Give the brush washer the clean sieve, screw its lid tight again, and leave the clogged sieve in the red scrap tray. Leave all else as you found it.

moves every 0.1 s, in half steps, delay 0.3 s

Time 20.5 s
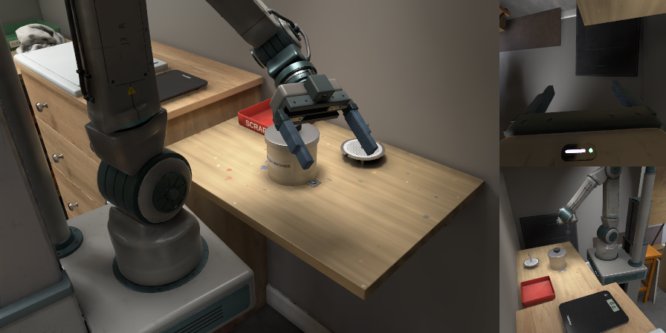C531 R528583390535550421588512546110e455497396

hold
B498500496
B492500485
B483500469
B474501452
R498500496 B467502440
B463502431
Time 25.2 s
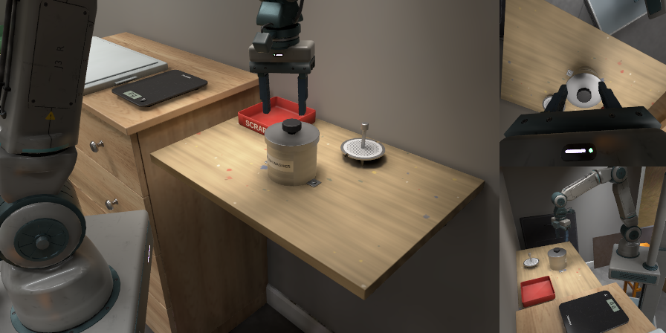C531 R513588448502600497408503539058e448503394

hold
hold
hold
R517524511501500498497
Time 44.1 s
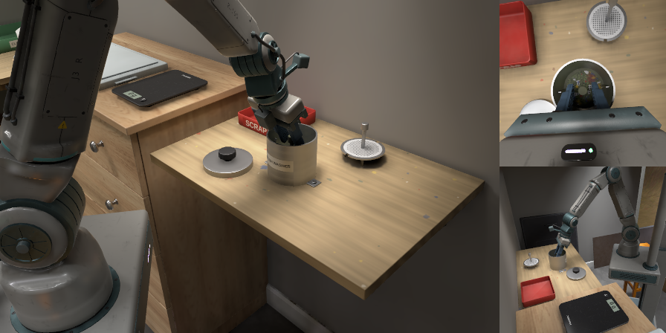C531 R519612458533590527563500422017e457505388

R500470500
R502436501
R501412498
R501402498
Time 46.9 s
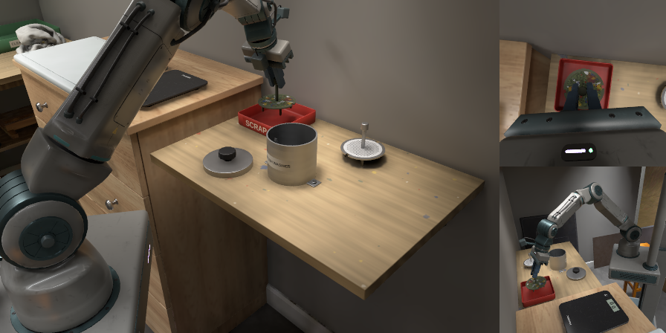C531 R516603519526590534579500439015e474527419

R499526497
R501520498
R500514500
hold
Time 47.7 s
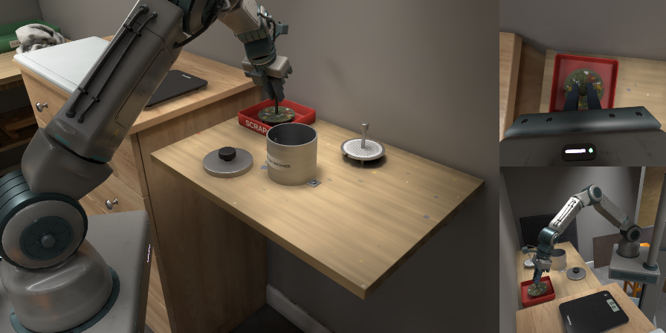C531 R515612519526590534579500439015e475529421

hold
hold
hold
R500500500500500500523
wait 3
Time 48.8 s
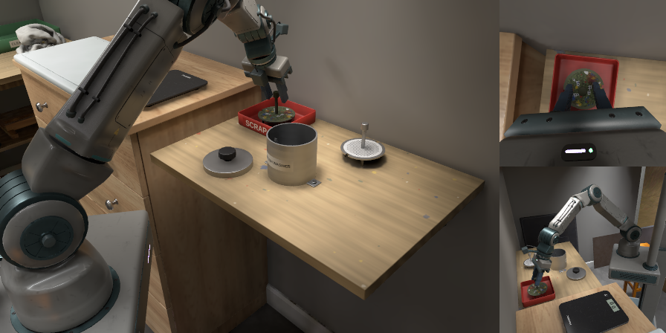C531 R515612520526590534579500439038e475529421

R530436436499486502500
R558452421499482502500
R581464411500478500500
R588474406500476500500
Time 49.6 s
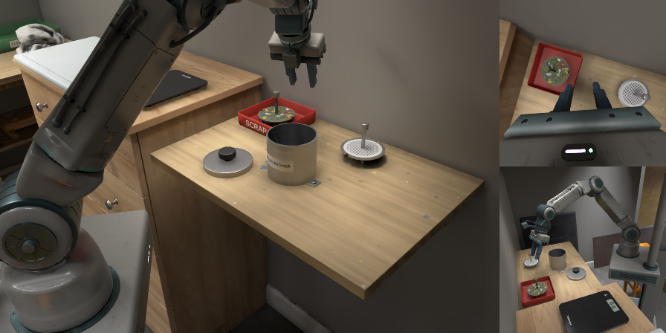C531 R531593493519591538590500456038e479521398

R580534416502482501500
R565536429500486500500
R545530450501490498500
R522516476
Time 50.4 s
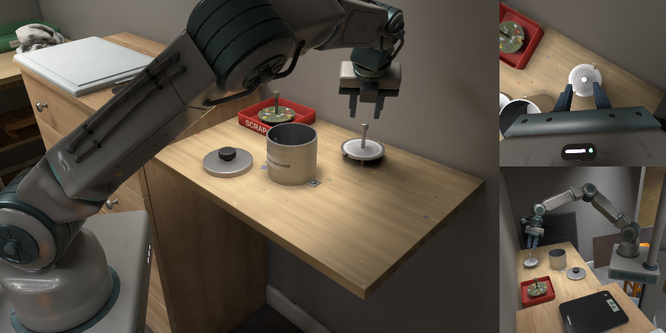C531 R557601465510590542597500476038e494533375

R506524509
R510544518
R511554523
R508546521
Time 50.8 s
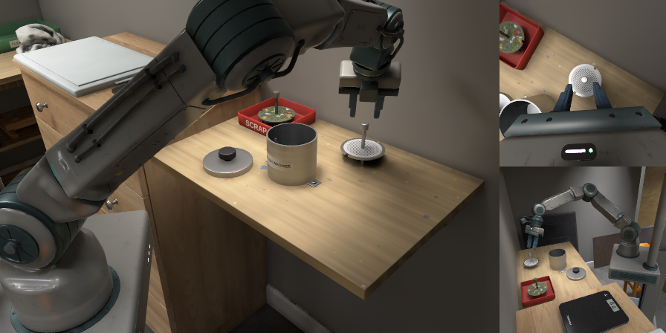C531 R557601465511590542597500476038e494533376

R503534514
R504522509500500500462
R501510506
hold
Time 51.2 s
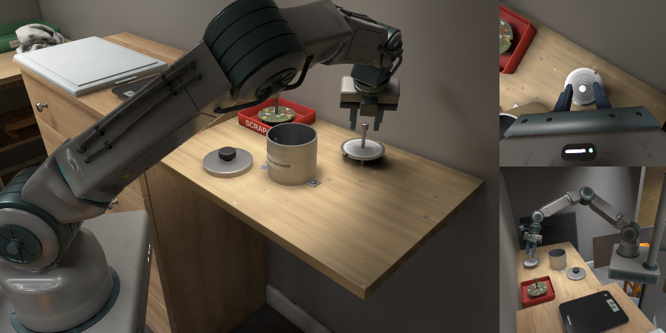C531 R559611469510590542597500476038e498538379

hold
R498498499
R495472497499508502500
R487440494499520502500e470458496
R467412489498542499500e436418498
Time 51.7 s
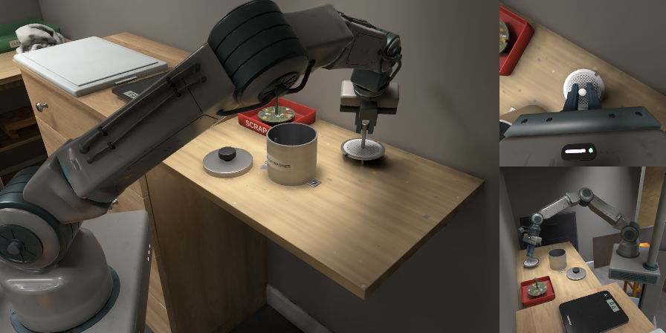C531 R559613470510590542597500476015e499540381

R449404483498562499500
R437406480498574499500
R432418477500578500500
R430438473500578500500
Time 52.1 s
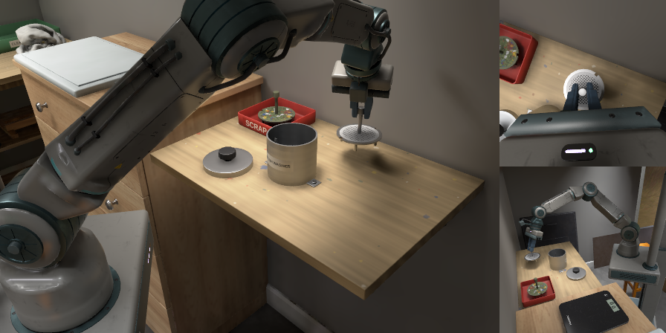C531 R555600469519591538590500456015e492531380

R425458473499576502500
R419478471499576502500
R415492471497576501500
R419506471498572499500
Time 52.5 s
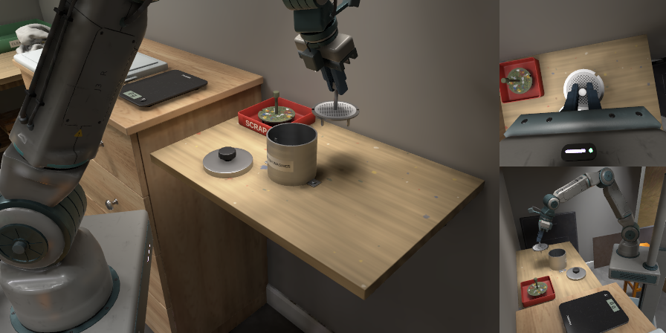C531 R540585464537590523553500415015e467510386

R432520477500560500500
R458540484500536500500
R481548493
R494544499
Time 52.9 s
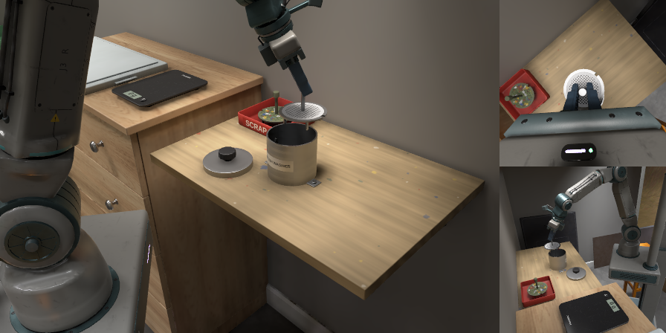C531 R523584458543590502504500400015e449503392

R499528502
R499514502e513504498
R500504500
hold
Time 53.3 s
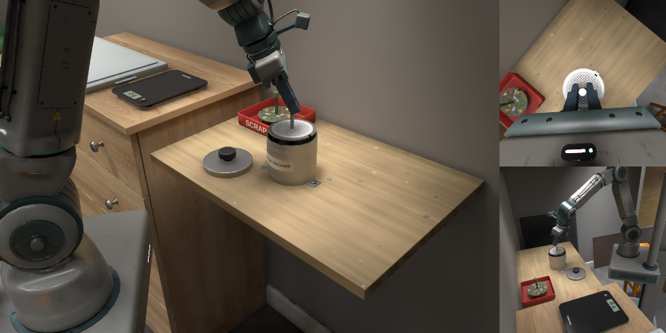C531 R519593457543590497493500400015e448503394

hold
hold
hold
hold
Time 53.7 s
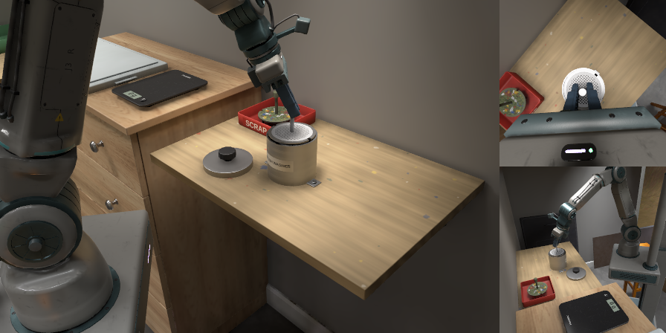C531 R519594457543590497494500400015e450503394

R499500502
R501502503
R501508503
R500510500
R498512499
R498510499
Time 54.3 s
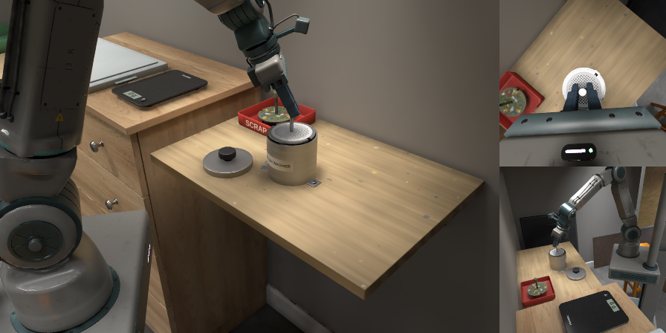C531 R519594457543590497494500400015e450503394

hold
hold
hold
R500522500
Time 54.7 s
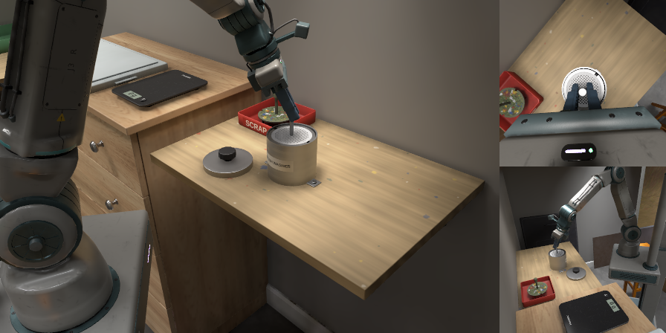C531 R519597457543590497494500400015e451504394

R500546500
R500562500
R498558499500502500500
R498548499
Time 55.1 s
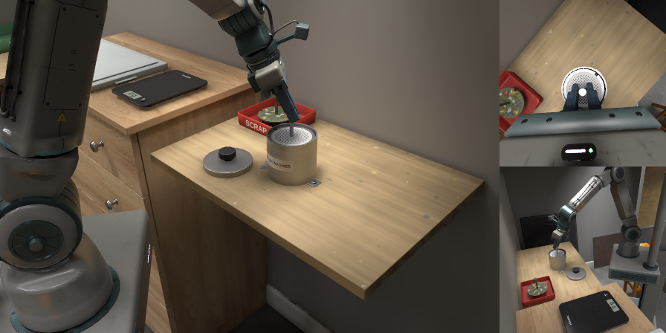C531 R519598457543590497494500400015e451504395

R500532500
R498516499
hold
hold
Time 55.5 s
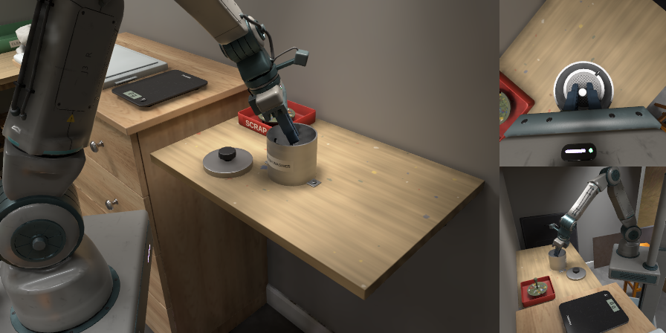C531 R519611457543590497493500400015e457507399

hold
R500502500499498502523
hold
R500502500499500502500
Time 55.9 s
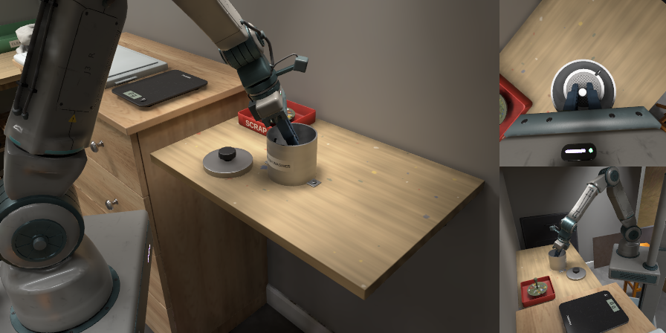C531 R519612457543590497493500400015e457507399

hold
R493484500497496501500
R477460502496490502500
R464444506491476506520
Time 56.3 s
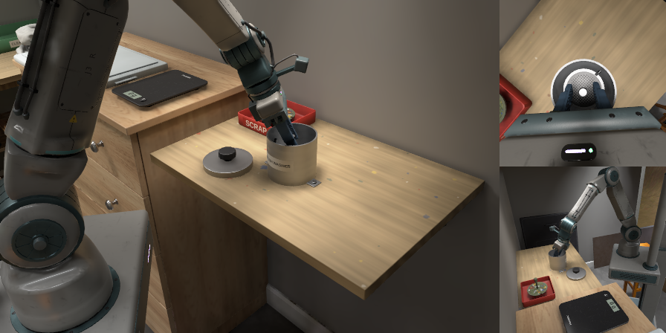C531 R519612457543590497493500400038e457508399

R460448508482460510500
R463460510475442513500
R465468511473430516500
R465474511475424518500
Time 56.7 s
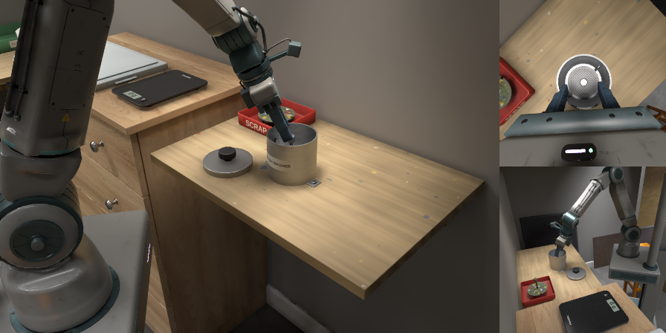C531 R513603458540592497510493401058e452504396

R465478511475420518500
R464480513477418519500e514502485
R464484513480418518500e518506485
R467490512482418517500
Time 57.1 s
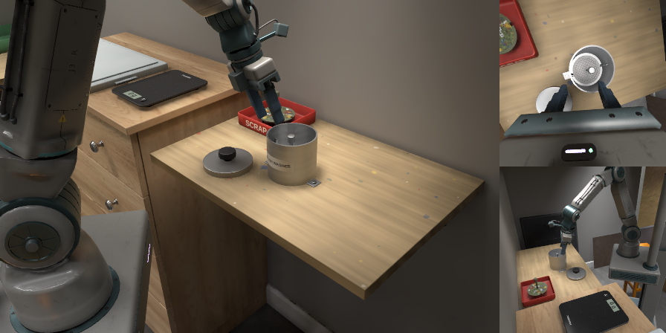C531 R506598460531595498554481418058e451504393

R467496512485418517500
R461506514487418518500
R456522515489416517500
R452544517492416516500
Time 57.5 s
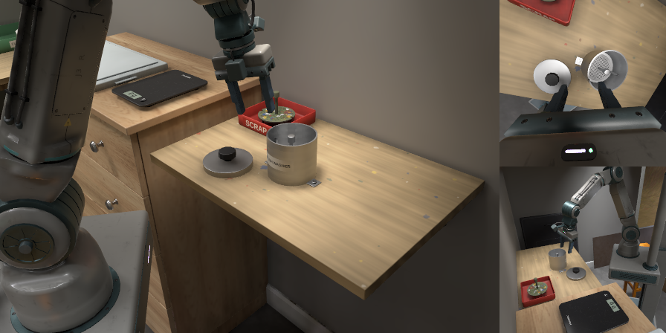C531 R499595463520598499592481466058e454504390

R452568517495416516500e567534506
R455578517496422514500
R461574514499432513500
R470552510501450510500
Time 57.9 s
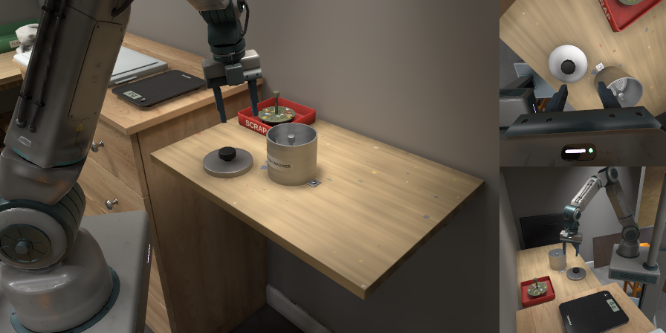C531 R490602466508600499596492525058e461507390

R485524505501476506500
hold
hold
hold
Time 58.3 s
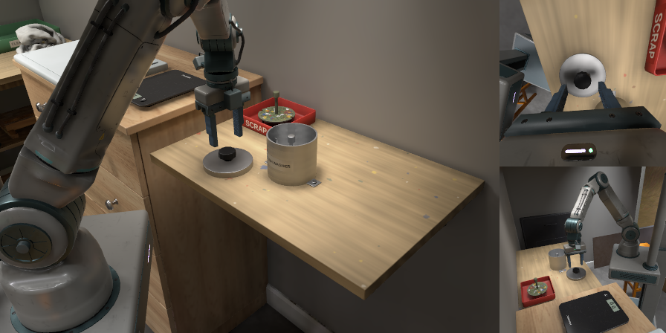C531 R483615469500600500577500564058e474515392

hold
R504518498
R504536498499500502500
R503542499
R500536500
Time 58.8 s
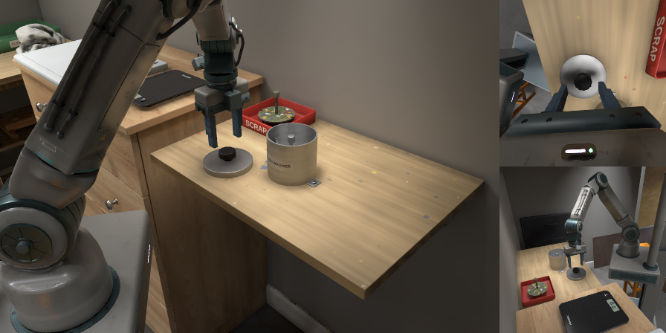C531 R482615469500600500577500564058e474516392

R498526499
R501518498500500500460
R501510498500500500460
R500504500500500500460
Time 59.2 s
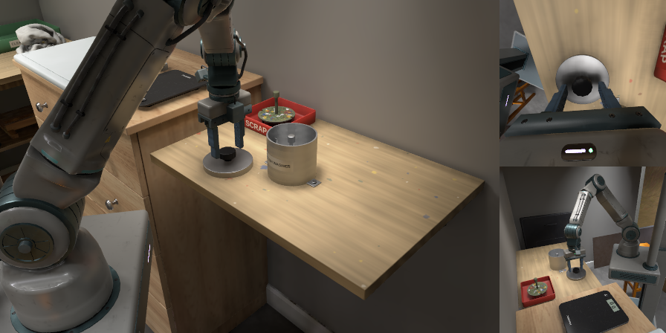C531 R483622469499600500577501564058e478519394

hold
R500498500500496500500
R503468499501474498500
R508432498501448498500e498492466
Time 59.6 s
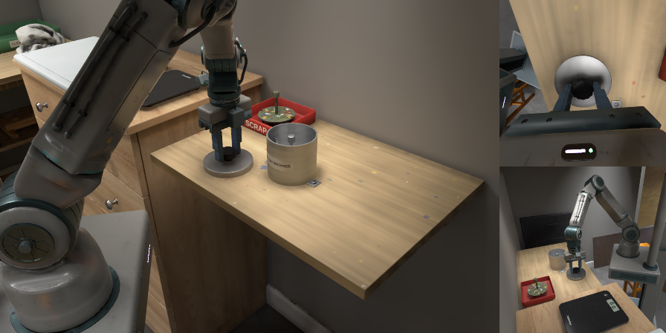C531 R483624469499600500577501564038e478520395

R513406494501424498500e503494453
R520398494502408501500e513502449
R529400492502398501500e519510453
R538410488500396500500e529520457
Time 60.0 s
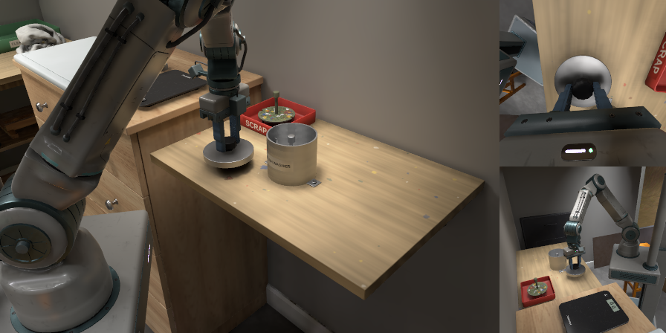C531 R484616469500600500558500581038e478519392

R559440480501396498500
R583470472500396500500
R599490465500396500500
R602500464501400498500
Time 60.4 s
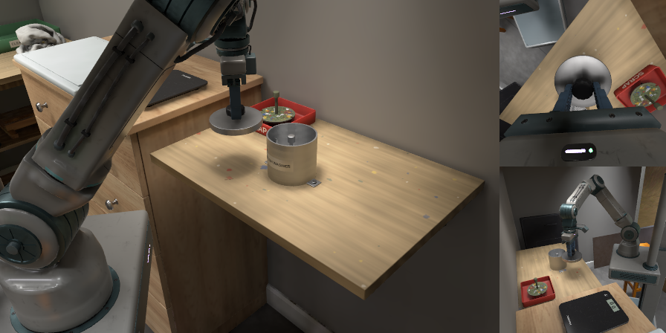C531 R491596467500600500489500599038e482520382

R589512470501414498500
R569522477500432500500e540556480
R539526486500460500500
R513524494
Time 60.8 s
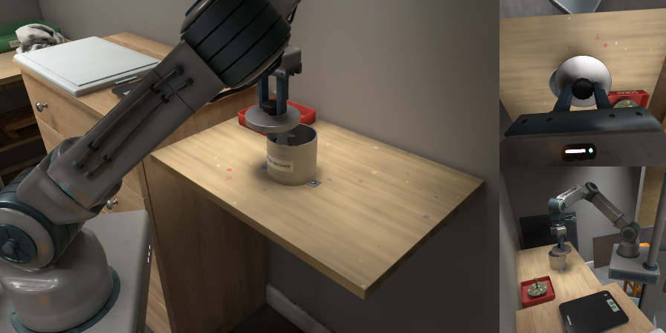C531 R511594459501600500426500567038e493532374

R500514500
hold
hold
hold
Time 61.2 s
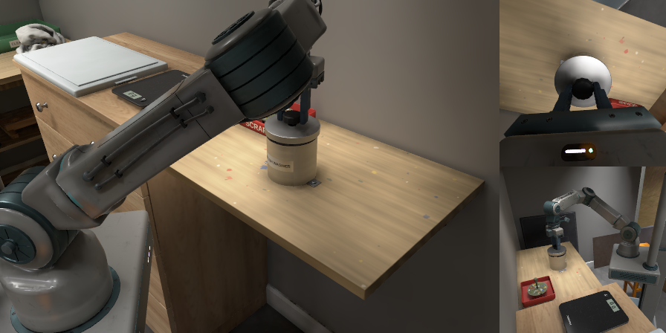C531 R518599457500600500412500548038e499540371

hold
R500502500
R500504500
R500508500
R500510500
R500510500
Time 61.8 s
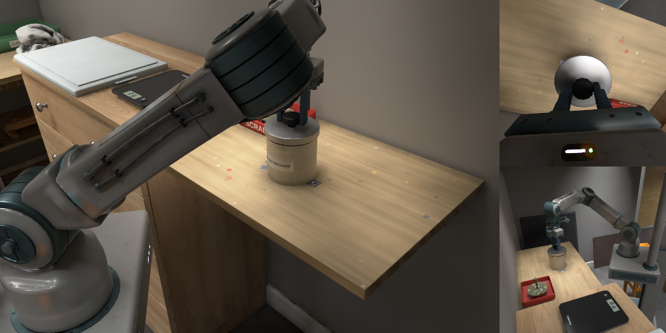C531 R518600457500600500412500548038e499540371

R500508500
hold
hold
R500502500500544500500
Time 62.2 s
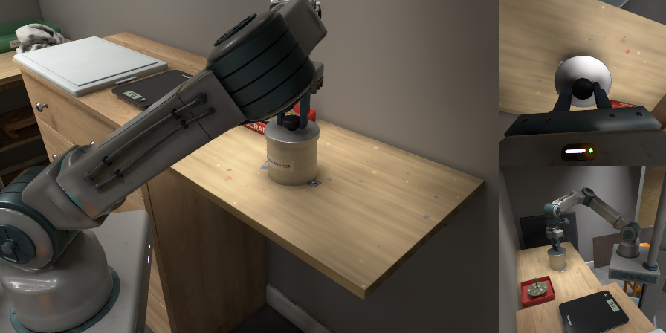C531 R518601457500600500412500548038e499541371

R500502500500588500500
R500500500500610500500e474464508
R500500500500610500500
R500500500500610500500
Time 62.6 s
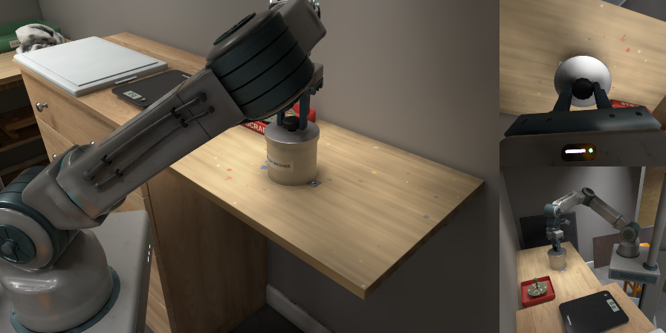C531 R518602457501600500418501557039e498539372

R500500500500610500500
R500500500500610500500e470466514
R500500500500610500500
R500500500500610500500
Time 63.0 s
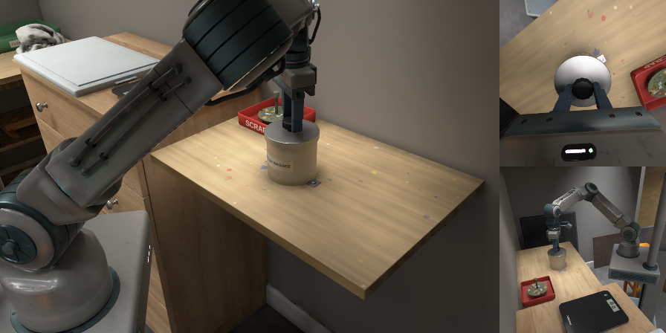C531 R518602457501600500483500598038e493531374

R500500500500612500500
R499500502500612500500e469472523
R499500502500610500500
R501500503500610500500
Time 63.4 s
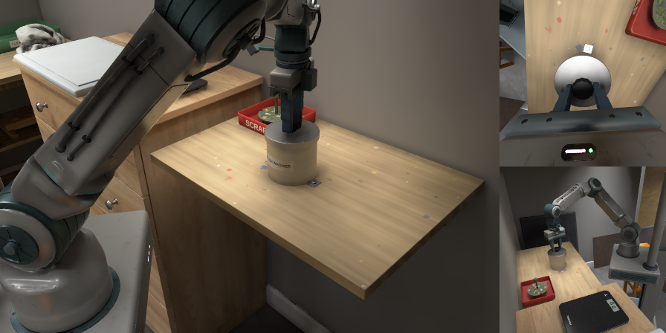C531 R518602457501600500558500581038e486524378

R501500503498610499500
R502500501498610499500
R502500501500610500500e477484521
R502500501500610500500
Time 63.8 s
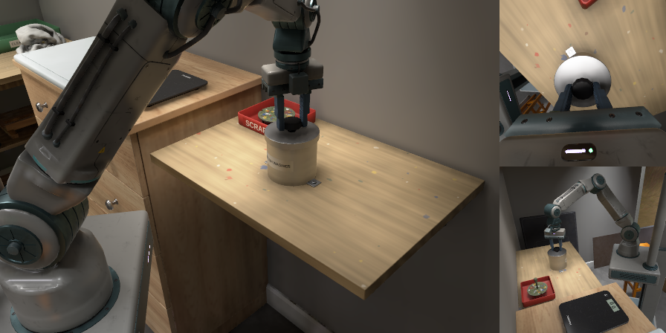C531 R518602457501600500599499514038e479518382

R503500502500610500500
R503500502500610500500
R503502502500610500500
R503502502498610499500
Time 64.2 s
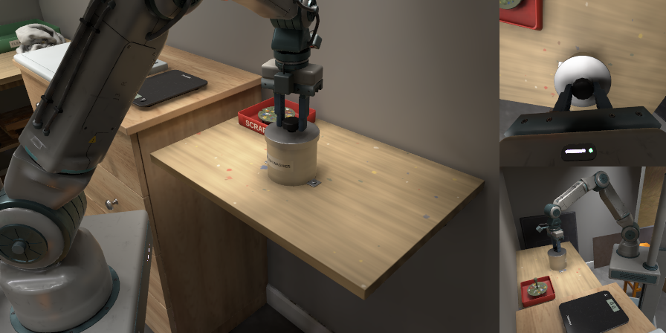C531 R517602457501600500579499439038e473514388

R503502502498612499500e482494517
R503502502498612499500
R503502499498610499500
R503502499498610499500
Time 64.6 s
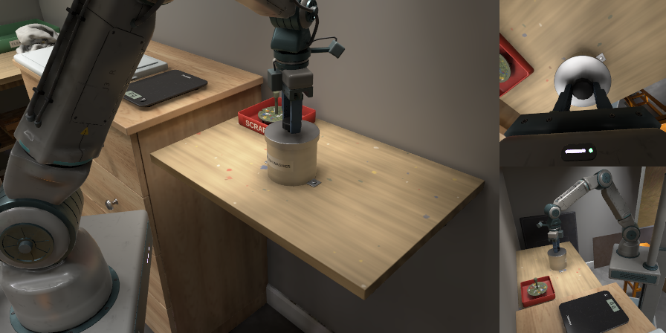C531 R517602457500600500512500401038e468512393

R503502499498610499500
R503502499498610499500
R503502499498610499500e491498515
R503502499497610501500
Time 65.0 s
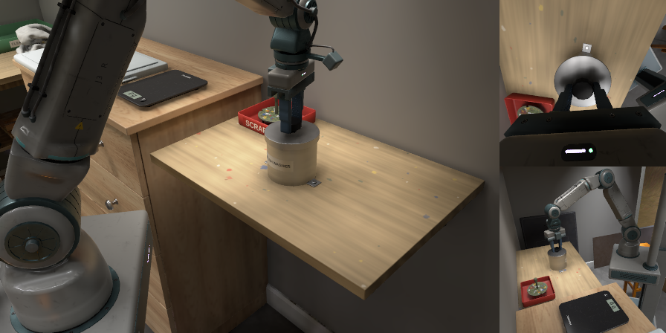C531 R517602457500600501437501423038e464510396

R503502499497610501500
R501502498497610501500
R501502498498604499510
R501502498500568500500
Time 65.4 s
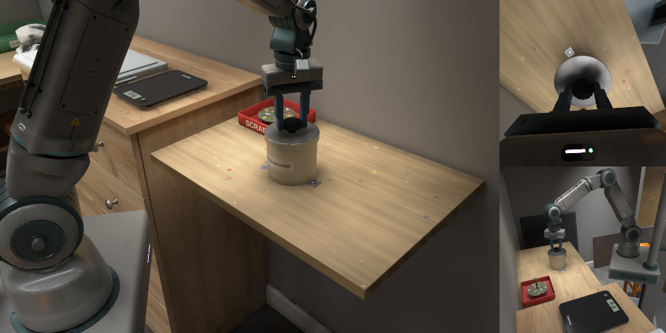C531 R518602457501600501400501491038e461510399

hold
hold
hold
R498500499500456500500
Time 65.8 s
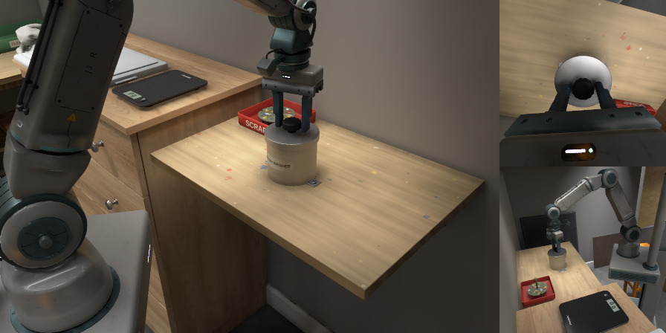C531 R518602457501600500417501556048e458509403

R498500499500412500500
R499502497500390500500
R500502500499388502500e519504481
R500502500499388502500
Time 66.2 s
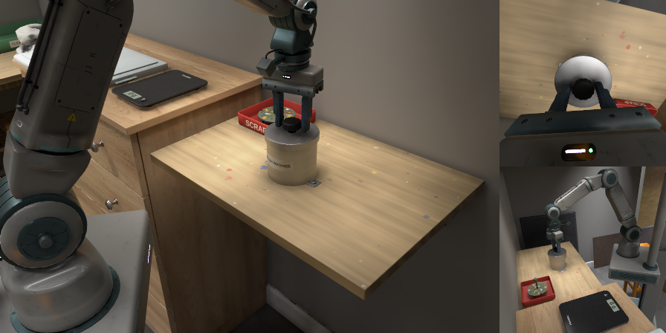C531 R518602457501600500412500548048e459509402

R500500500500390500500
R498500499500390500500
R498500499502390501500
R500500500501388503500e521508478
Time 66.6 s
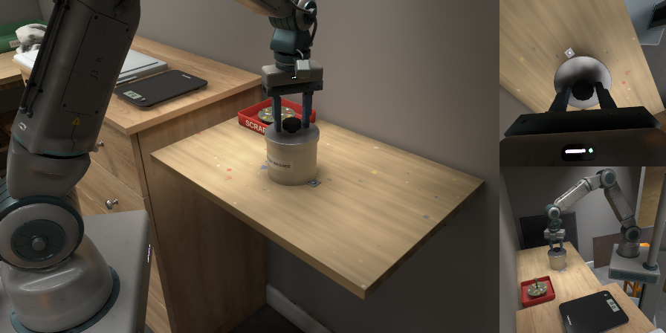C531 R518603457500600500404500471048e462510399

R501500498500388500500
R500500500500390500500
R500500500500390500500
R500500500500390500500
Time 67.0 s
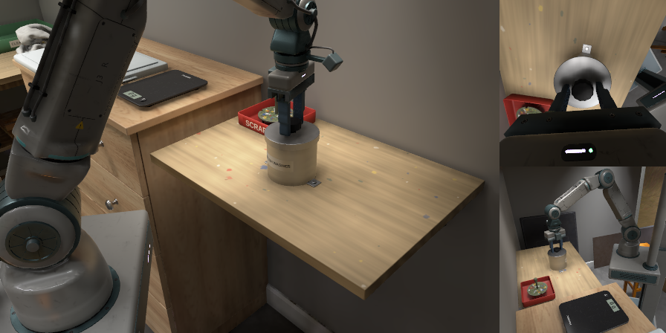C531 R517603457500600500454500411048e465511395

R500500500500390500500e526512476
R500500500502390501500
R501500498502388501500
R500500500500388500500
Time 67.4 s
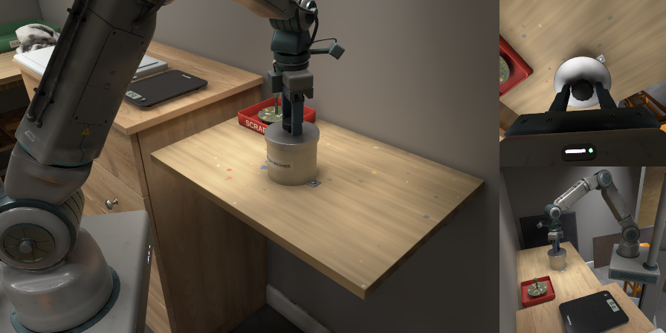C531 R518603457501600500531500405048e469512391

R499500502500390500500
R500500500500390500500e532520475
R501500498500390500500
R499500497500390500500
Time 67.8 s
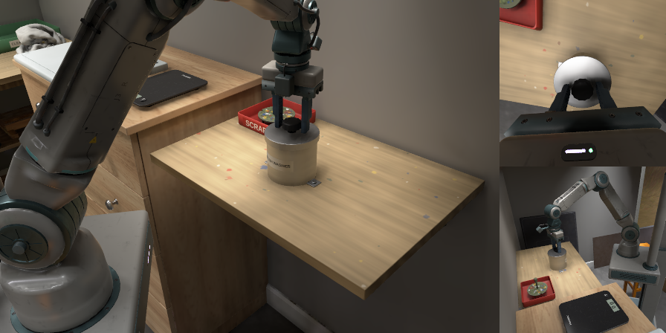C531 R518603457501600500590500457048e475515386

R499500502500390500500
R500500500500388500500e535532474
R500500500500388500500
R501500498500390500500
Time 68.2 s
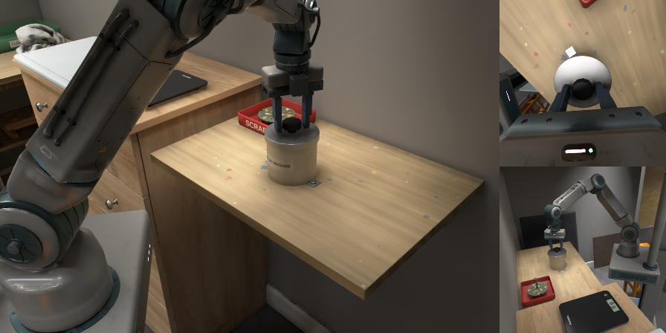C531 R518603457501600500590500543048e482521380

R500500500500390500500
R500500500502390501500e534538479
R500500500502390501500
R500500500500390500500
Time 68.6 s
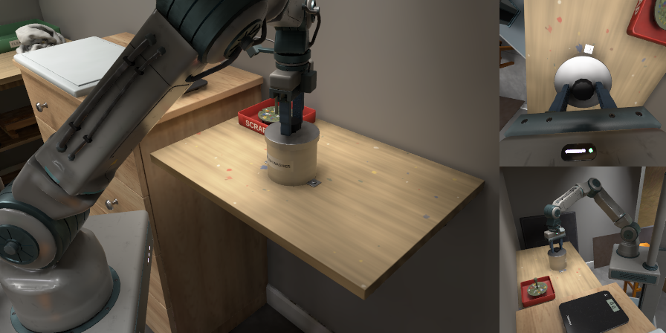C531 R518603457501600500541500591048e488526377

R498500499501390498500e532542487
R500500500500388500500
R500502500500396500500
R499500502500434500500
